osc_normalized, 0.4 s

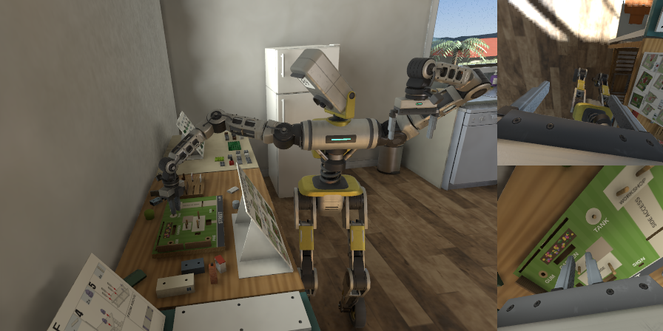R 172 -694 875, 0 0 -100, -93 37 0, 20. L 289 181 1223, 0 0 -100, 0 -100 0, 110. Base. Camera 1264 -259 1540, -92 -9 -39, -7 100 -5

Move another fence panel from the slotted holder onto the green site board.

[-0.521, -0.076, -0.014, 0.012, -0.002, -0.439, 0.64, 0.000, 0.000, 0.000, 0.000, 0.000, 0.000, -1.00, 0.000, 0.000, 0.000]
